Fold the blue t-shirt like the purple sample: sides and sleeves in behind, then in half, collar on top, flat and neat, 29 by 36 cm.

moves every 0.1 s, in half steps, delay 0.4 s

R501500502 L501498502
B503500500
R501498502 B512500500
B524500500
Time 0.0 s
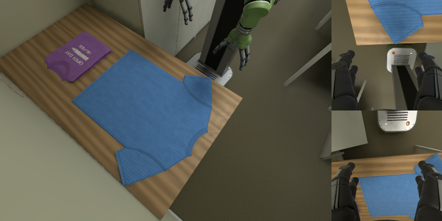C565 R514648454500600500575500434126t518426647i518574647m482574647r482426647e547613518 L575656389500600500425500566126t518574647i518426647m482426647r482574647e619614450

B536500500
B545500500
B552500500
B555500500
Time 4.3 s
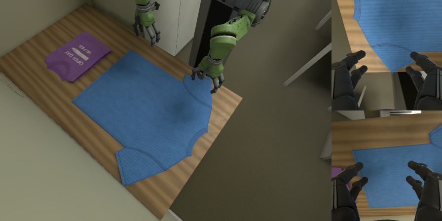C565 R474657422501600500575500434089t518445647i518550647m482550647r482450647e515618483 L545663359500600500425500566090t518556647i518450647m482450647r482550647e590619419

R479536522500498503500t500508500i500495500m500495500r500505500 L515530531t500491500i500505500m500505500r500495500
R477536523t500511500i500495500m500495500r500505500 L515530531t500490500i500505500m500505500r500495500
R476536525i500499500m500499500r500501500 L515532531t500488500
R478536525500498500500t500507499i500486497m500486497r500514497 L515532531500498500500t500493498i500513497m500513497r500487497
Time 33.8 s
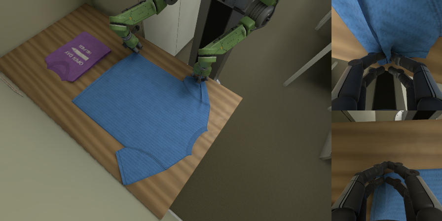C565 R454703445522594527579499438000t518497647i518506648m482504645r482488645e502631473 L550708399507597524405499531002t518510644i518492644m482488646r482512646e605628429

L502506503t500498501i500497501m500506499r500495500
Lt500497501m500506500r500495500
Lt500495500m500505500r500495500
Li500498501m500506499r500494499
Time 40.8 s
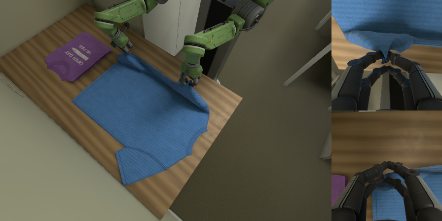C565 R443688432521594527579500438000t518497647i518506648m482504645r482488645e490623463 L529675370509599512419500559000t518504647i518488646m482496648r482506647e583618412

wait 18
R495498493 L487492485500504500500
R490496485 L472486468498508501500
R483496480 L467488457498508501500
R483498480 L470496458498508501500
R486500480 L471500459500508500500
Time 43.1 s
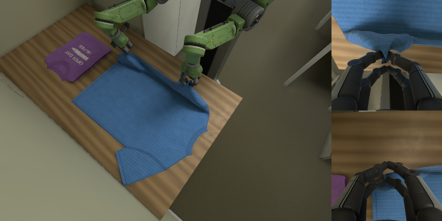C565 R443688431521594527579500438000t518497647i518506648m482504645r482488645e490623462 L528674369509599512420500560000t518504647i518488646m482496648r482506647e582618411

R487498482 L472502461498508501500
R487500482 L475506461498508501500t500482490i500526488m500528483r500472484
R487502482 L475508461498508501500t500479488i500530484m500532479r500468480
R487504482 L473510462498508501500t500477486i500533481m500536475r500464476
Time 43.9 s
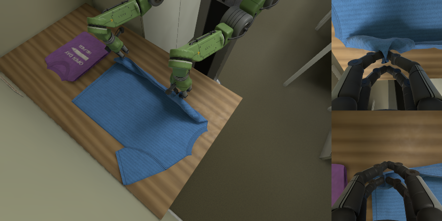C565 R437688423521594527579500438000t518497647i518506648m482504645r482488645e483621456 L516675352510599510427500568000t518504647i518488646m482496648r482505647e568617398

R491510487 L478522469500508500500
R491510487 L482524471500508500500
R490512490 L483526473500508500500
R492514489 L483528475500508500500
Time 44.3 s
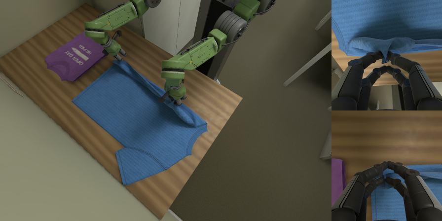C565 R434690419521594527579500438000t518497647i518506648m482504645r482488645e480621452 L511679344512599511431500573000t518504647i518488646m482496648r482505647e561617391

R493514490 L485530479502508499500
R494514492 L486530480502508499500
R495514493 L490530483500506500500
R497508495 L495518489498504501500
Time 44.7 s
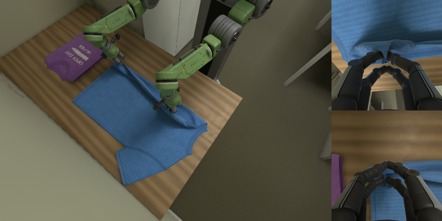C565 R431694416521594527579500438000t518497647i518506648m482504645r482488645e476620449 L506685337513598511436500577000t518504647i518488646m482496648r482505647e554616384

L500506497
Lt500473482i500539475m500541469r500460470
Lt500478486i500531482m500534477r500467478
Lt500484491i500523489m500526485r500475486
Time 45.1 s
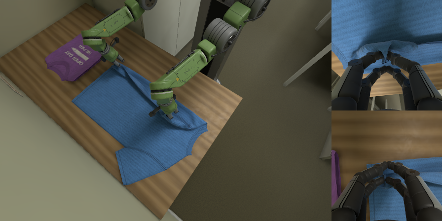C565 R430697415521594527579500438000t518497647i518506648m482504645r482488645e474620447 L504691334515598512439500580000t518504647i518488646m482496648r482505647e550616380

Lt500485492i500521490m500524486r500477487
L501498502
Lr500476487
hold
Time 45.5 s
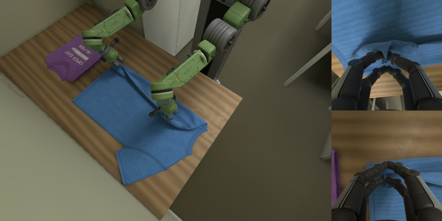C565 R430697415521594527579500438000t518497647i518506648m482504645r482488645e474620447 L504691334514598511440500580000t518504647i518488646m482496648r482505647e550616379

R504498502
hold
hold
hold
hold
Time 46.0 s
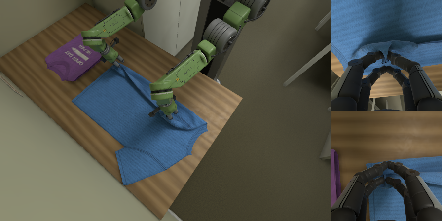C565 R430697414521594527579500438000t518497647i518506648m482504645r482488645e474620447 L504691334514598511440500580000t518504647i518488646m482496648r482505648e550616380

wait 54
R502492503 L507484510500498500500
R503486505498500501500 L513470518498494501500
R506480508 L517462525497492502500
R510478510498500501500 L522460528498490504500t500482490i500526488m500529483r500472484
R508478511497500502500 L525458532498490504500t500479488i500529484m500532479r500468480
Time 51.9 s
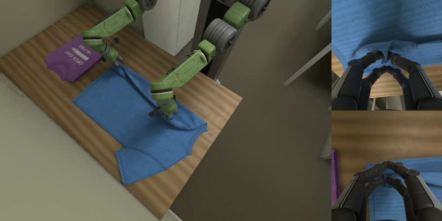C565 R430697415521594527579500438000t518497647i518506648m482504645r482488645e474620447 L504691334514598511440500580000t518504647i518488646m482496648r482505648e550616380

R509478513 L527458535498490504500t500476485i500533481m500536475r500465476
R512478514497500502500 L529462541497490502500t500474483i500537477m500539471r500461472
R513476515497500502500 L532462546497490502500t500471481i500540474m500542467r500458468
R515476518495500503500 L539464551496488505500t500470479i500541472m500543465r500457466
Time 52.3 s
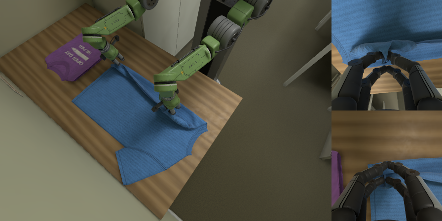C565 R431693416520595526579500438000t518497647i518506648m482504645r482488645e477621450 L507683339511599510435500576000t518504647i518489646m482496648r482505648e557617387

R518474522495500503500 L543464558496488505500
R520478525495500503500 L544472559497490502500
R520484525 L543480558498492501500e548506547
R522496528 L541494554500492500500
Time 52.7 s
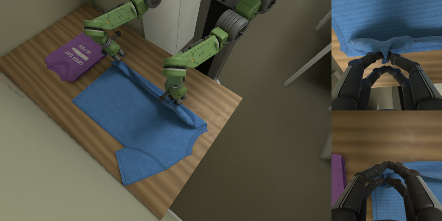C565 R433688419519596523579500438000t518497647i518506648m482504645r482488645e482622454 L513675347508599507430500571000t518504647i518489646m482496648r482505647e567616397

R525504529 L539506551502492499500
R526508530 L534512545503492498500
R524510530502500499500 L529514538503494498500t500472482i500539475m500541469r500460470
R519512523503500498500 L520514525503496498500t500478486i500531482m500534477r500467478
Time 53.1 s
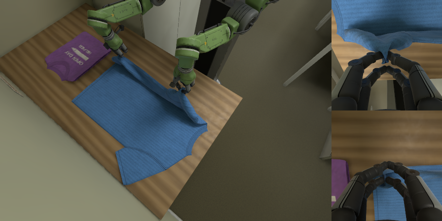C565 R437685424516597520579500438000t518497647i518506648m482504645r482488645e487623460 L522670359504600504425500566000t518504647i518489646m482496648r482505647e578617408

R513512515503500498500 L509514513t500484491i500523489m500526485r500475486
R509512509505500497500 L503514505503500498500t500485492i500521490m500524486r500477487
R505510507505500497500 L504512502505500497500
R503510505505500497500 L503512500505500497500
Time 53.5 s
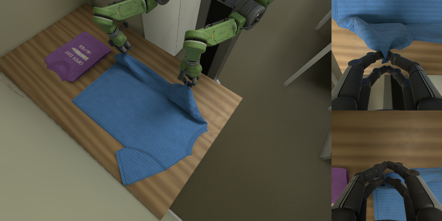C565 R441686429517596521579500438000t518497647i518506648m482504645r482488645e492625464 L527672367505600506422500562000t518504647i518489646m482496648r482505647e584617412

R503510505505500497500 L501510502503500498500
R504508502503500498500 L501508502503500498500
R503504500503500498500 L501506502
R501504502 L503504500
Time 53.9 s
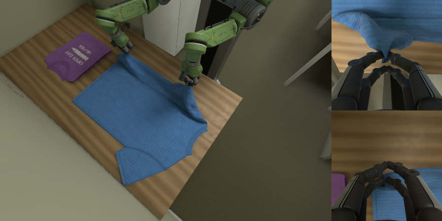C565 R443689432519595524579500438000t518497647i518506648m482504645r482488645e492625464 L529675369507599509421500562000t518504647i518489646m482495648r482505647e584617412

hold
R501498502
hold
hold
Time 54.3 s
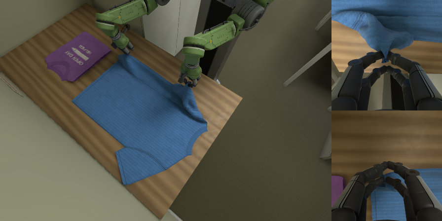C565 R444691432521594527579500438000t518497647i518506648m482504645r482488645e490625463 L529677369509599511421500562000t518504647i518489646m482495648r482505647e583618412

hold
hold
hold
hold
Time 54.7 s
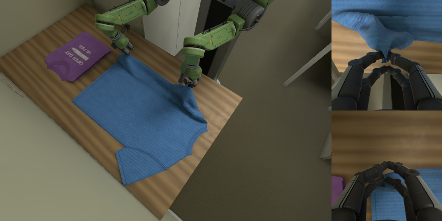C565 R444691432521594527579500438000t518497647i518506648m482504645r482488645e491625463 L529677369508599511421500562000t518504647i518489646m482495648r482505647e583618412

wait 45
R505500504 L506500508
R509500509 L510498515502498499500
R511500512 L515498518502496499500
R509500513 L518500522502496499500
R509502513 L518500522502496499500
R512504514 L518500522502496499500
R512504514 L519502523502496499500e516508513
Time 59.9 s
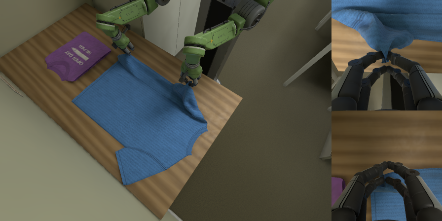C565 R445691433521594527579500438000t518497647i518506648m482504645r482488645e492626464 L530677372509599512420500561000t518504647i518489646m482495648r482505647e585617413

R512506514 L518502526502496499500e518512515
R512506514e510502507 L521502527503496498500e519510513
R511508512e510498507 L522504528503494498500e520502515
R511512512 L524512530503494498500e522500517
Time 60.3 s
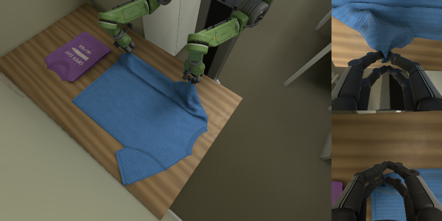C565 R447692436521594527579500438000t518497647i518506648m482504645r482488645e494627466 L534677376509599513419500558000t518504647i518489646m482495648r482505648e588617416

R513518515 L523522533503492498500
R512520514 L524530534503492498500
R511522512 L525534532503494498500
R508518511 L520530525502496499500
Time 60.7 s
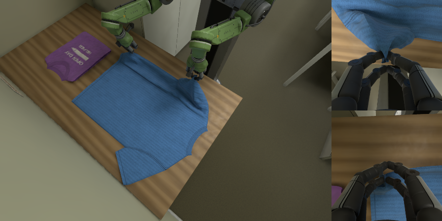C565 R449694438521594527579500438000t518497647i518506648m482504645r482488645e496627468 L538679382510598515417500555000t518504647i518489646m482495648r482505647e593618420

R506514508 L512522516502496499500
R501504502502500499500 L502510503
R497498495503500498500 L493502490500502500500
R493494490505500497500 L485496479500506500500
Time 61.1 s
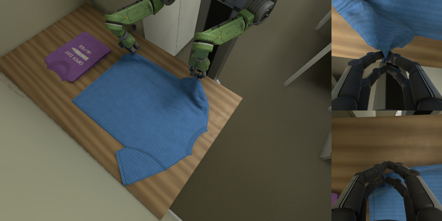C565 R451699441521594527579500438000t518497647i518506648m482504645r482488645e498630470 L542685388511598517414500551000t518504647i518489646m482495648r482505648e598619423

R490492485507500495500 L479494471500506500500
R488492484508500494500 L476492466500506503500
R487490485510500493500 L476492466498508501500
R490490485507500493500 L477492467500506500500
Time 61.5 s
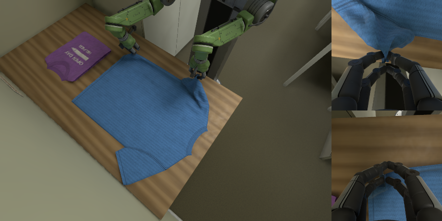C565 R450699441522593528579500438000t518497647i518506648m482504645r482488645e498630469 L542686388511598518414501551000t518504647i518489646m482495648r482505648e597620423

R490490485508500494500 L478490469500506500500
R490492485507500495500 L479488471500506500500
R490492485507500495500 L479486471
R490492485505500494500 L479484471502504499500
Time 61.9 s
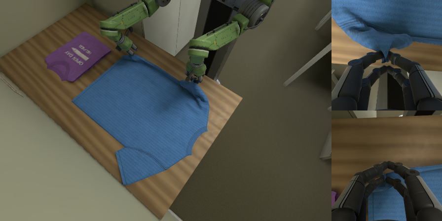C565 R447697437527590534579500438000t518497647i518506648m482504645r482488645e490626462 L536685380512598518417500556000t518504647i518489646m482495648r482505647e589620417

R488492486507500495500 L479484473502504499500
R489494488507500495500 L480484475502504499500
R492494489507500495500 L483486475502504499500
R492494489505500497500 L485486476
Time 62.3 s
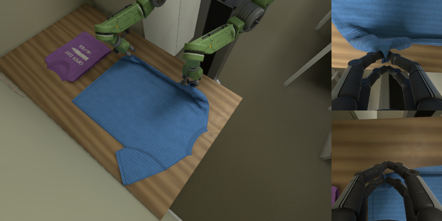C565 R445696434530587539579500438000t518497647i518506648m482504645r482488645e485624458 L532683374513598518419500558000t518504647i518489646m482495648r482505647e584620413

R493492490503500498500 L486486480500502500500
L493490490500502500500
hold
R501498502500500500500
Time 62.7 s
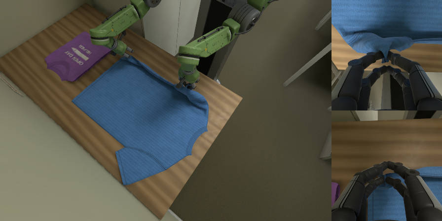C565 R443695431534584543579500438000t518497647i518506648m482504645r482488645e480621453 L528680368515597519421500561000t518504647i518489646m482495648r482505648e578618408

hold
hold
hold
hold
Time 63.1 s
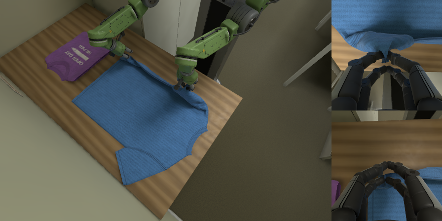C565 R442694430534583544579500438000t518497647i518506648m482504645r482488645e477619451 L526678366515597519421500562000t518504647i518489646m482495648r482505647e575617405

hold
hold
hold
hold
hold
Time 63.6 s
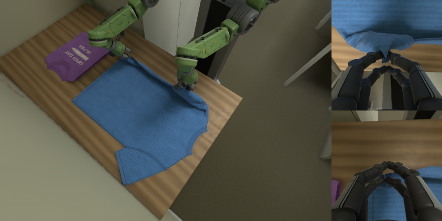C565 R442694430535583544579500438000t518497647i518506648m482504645r482488645e477619450 L526678366515597519421500562000t518504647i518489646m482495648r482505647e576617405

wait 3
R505500504 L504500502 B502500500
R507500507 L507500507 B504500500
R509498509 L509500509 B505500500
R510498510 L510500510 B507500500
R513500515 L512498514 B509500500
R516500516 L514498517 B510500500
R517498517 L518500519 B511500500
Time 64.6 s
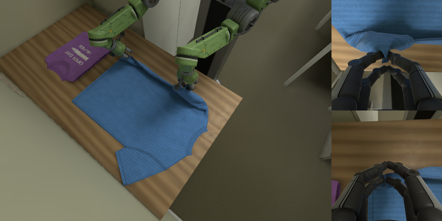C565 R442694430534583544579500438000t518497647i518506648m482504645r482488645e477619450 L526679366515597519421500562000t518504647i518489646m482495648r482505647e576617405

R519498521 L519500521 B513500500
R521498522 L521498522 B514500500
R521500522 L521500522502500499500 B515500500
R523500523 L522500524 B516500500
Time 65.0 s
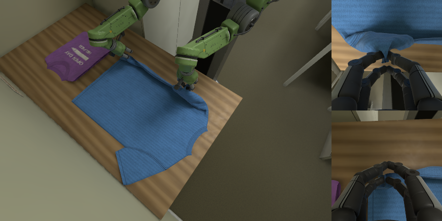C565 R442694431534583544579500438000t518497647i518506648m482504645r482488645e478620451 L526679366515597519421500562000t518504647i518489646m482495648r482505647e576617405

R526500526 L523500525 B517500500
R524498527 L526500526 B517500500
R524498527 L526498526 B517500500
R523500525 L524498527e524504520 B516500500
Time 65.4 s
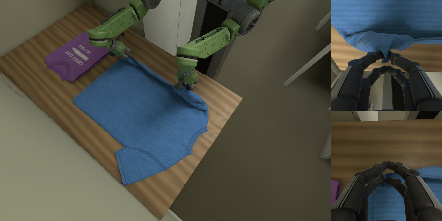C565 R442694431534583544579500438000t518497647i518506648m482504645r482488645e478621450 L526678366515597519421500562000t518504647i518489646m482495648r482505648e576616404

R525500524 L523500525 B516500500
R525498524 L523500525 B516500500
R522498524 L523498523 B516500500
R519500523 L521500522 B515500500
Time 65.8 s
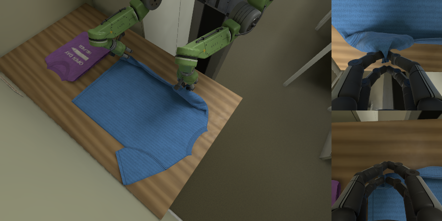C565 R442694431534583544579500438000t518497647i518506648m482504645r482488645e479622450 L526678366515597519421500562000t518504647i518489646m482495648r482505647e577616403

R519500521 L519500521 B514500500
R518498519 L518500519 B513500500
R518500519 L518500519 B511500500
R514500517 L516500516 B510500500
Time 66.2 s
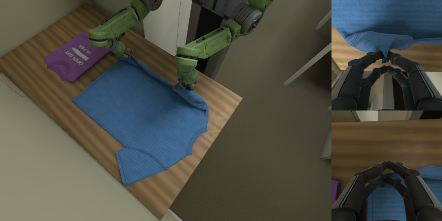C565 R443694431534583544579500438000t518497647i518506648m482504645r482488645e480622449 L526678366515597519421500562000t518504647i518489646m482495648r482505647e577616402

R512500514 L512498514 B508500500
R510498510 L511498512 B507500500
R507498507 L507500507 B505500500
R506498505 L506500505
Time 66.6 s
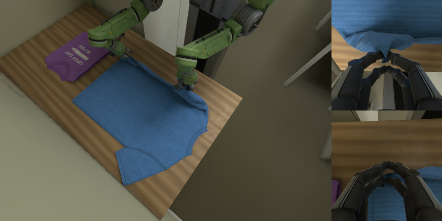C565 R442694431534583544579500438000t518497647i518506648m482504645r482488645e480623448 L526679366515597519421500562000t518504647i518489646m482495648r482505648e578615401

hold
hold
hold
R501500502
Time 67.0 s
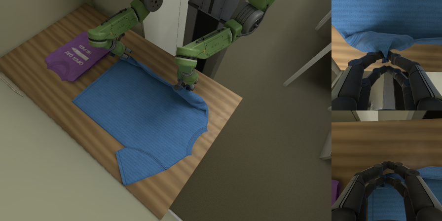C565 R442694430534583544579500438000t518497647i518506648m482504645r482488645e480623448 L526679366515597519421500562000t518504647i518489646m482495648r482505647e578614401

L500500500
hold
hold
hold
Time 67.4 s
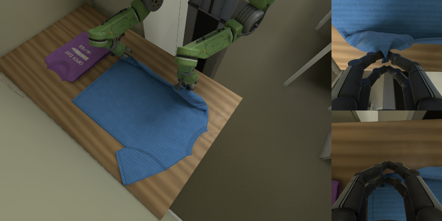C565 R443694431534583544579500438000t518497647i518506648m482504645r482488645e480623448 L527678366515597519421500562000t518504647i518489646m482495648r482505647e578614401

hold
R499498498502500499500 L497500495502502499500
R497498495505500497500 L491500487503504498500
R495500493507500495500 L486498480505504497500e471508479
R494500492507500495500e477486482 L484498477505504497500e467514477
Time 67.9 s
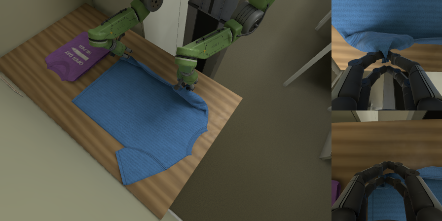C565 R442694431535583544579500438000t518497647i518506648m482504645r482488645e480623448 L526679366515597519421500562000t518504647i518489646m482495648r482505647e578614401

R493500493507500495500e475482478 L481500477505504494500e463512472
R491500491507500495500e472484478 L481500477505506494500e461506469
R494502492505500494500 L482502474507506495500
R493500490505500494500 L480502472507506495500
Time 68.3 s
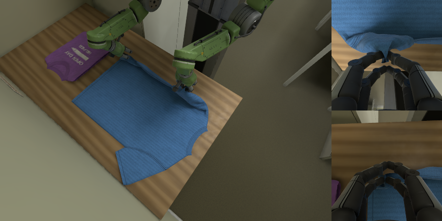C565 R442694430537580547579500438000t518497647i518506648m482504645r482488645e477621445 L524678363518596522423500563000t518504647i518489646m482495648r482505647e573616397

R493500490508500494500 L479502471507508493500
R493500490508500494500 L479504471507508493500
R493502490508500494500 L479508471507508493500
R493502490507500495500 L479512471509508491500
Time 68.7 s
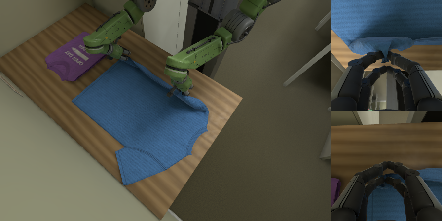C565 R440694428539577550579500438000t518497647i518506648m482504645r482488645e472619441 L521679359522594525425500566000t518504647i518489646m482495648r482505648e567616392

R493502490507500495500 L479514471509508491500e450490457
R493502493507500495500 L480516472507508493500t500483491i500523489m500527484r500474485e451484459
R493502493507500495500 L482516474507506493500t500480489i500527486m500531481r500470482e453484462
R494504492505500497500 L483516475505506494500t500478486i500531482m500534477r500466478e456490462
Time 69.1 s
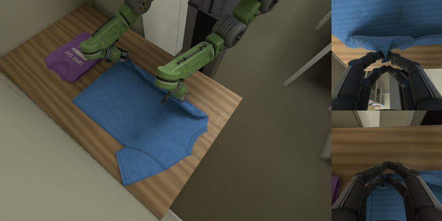C565 R438695426543571555579500438000t518497647i518506648m482504645r482488645e465618435 L516680352530591530429500571000t518504647i518489646m482495648r482505647e554615381

R494504492504500495500 L485516479505506494500t500475484i500535479m500538473r500463474
R495502493504500495500 L487516482505506494500t500480489i500528486m500531481r500470482
R495500493503500498500 L488514484505506494500t500485492i500521490m500524486r500477487
R498504494503500498500 L490516485504506495500
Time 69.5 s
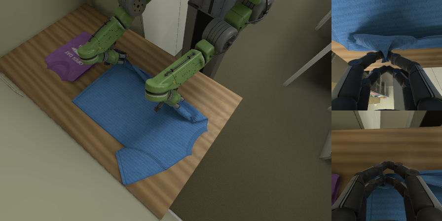C565 R437695424546567559579500438000t518497647i518506648m482504645r482488645e460617430 L512684346537586534433500574000t518504647i518489646m482496648r482505647e544612373

R498504494503500498500 L491514487502504496500
R498502497503500498500 L492512489502504496500r500476487
R498502497 L493510490502504496500
R499502498 L495510493502502496500
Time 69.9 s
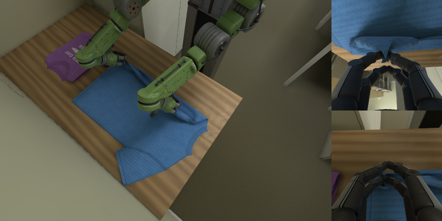C565 R435696422547564561579500438000t518497647i518506648m482504645r482488645e456617427 L509687342543583536436500577000t518504647i518489646m482495648r482505647e537613367

R500500500500500500500 L498506497
hold
R503498500
hold
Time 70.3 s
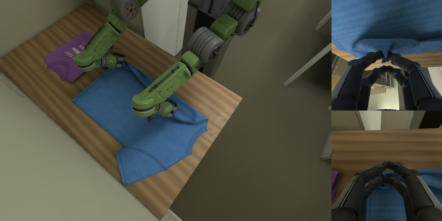C565 R435697421548562562579500438000t518497647i518506648m482504645r482488645e455617425 L507690339547581536438500579000t518504647i518489646m482495648r482505648e533613364

hold
hold
hold
hold
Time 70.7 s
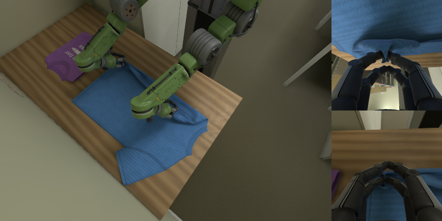C565 R434697421548562562579500438000t518497647i518506648m482504645r482488645e454618425 L507691339548580537438500579000t518504647i518489646m482495648r482505648e532613363

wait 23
R500500500502500499500 L499502498502502499500
R499502498 L495508493503502498500
R497504495502500499500 L493512490504502495500
R495506493502500499500 L494514487504502495500
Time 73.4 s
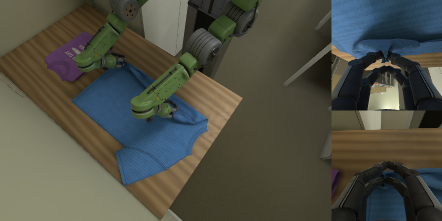C565 R434697421548562562579500438000t518497647i518506648m482504645r482488645e454618425 L507691339547580537438500579000t518504647i518489646m482495648r482505648e532613363

R494506495502500499500 L492516489502502496500
R495506496502500499500 L492516489502504496500
R497506495502500499500 L492516489502504496500
R497506495502500499500 L492516489503504498500
